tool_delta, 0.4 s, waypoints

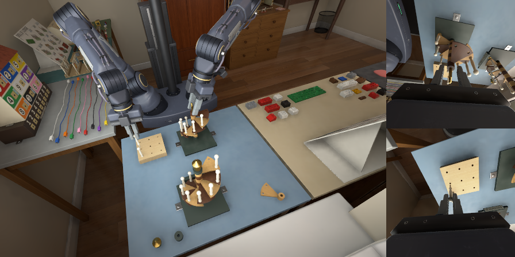R -277 511 464, 3 98 -17, 99 0 15, 9. L -40 444 522, -32 94 -13, 40 1 -92, 32. Base. Camera 1363, -7 72 69, 100 9 0

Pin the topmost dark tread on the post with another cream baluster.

R500500501500500498491 L495520443494497487504 B500500500
